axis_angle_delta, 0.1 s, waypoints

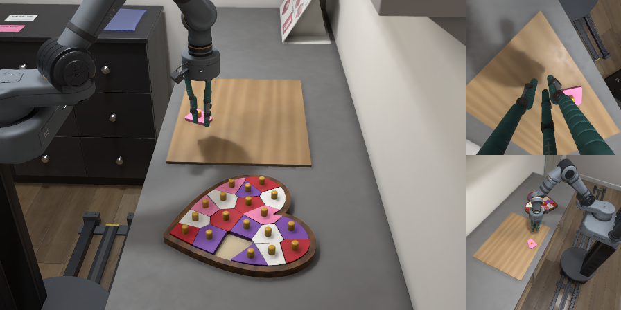R 480 261 873, 0 0 -100, -100 -9 0, 27. Base. Camera 663 -1019 1622, -6 83 -56, 100 7 0

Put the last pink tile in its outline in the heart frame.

position: -2.0 7.7 -0.7; rotation: 0.98 0.07 0.17 0.5
base: 0.0 0.0 0.0
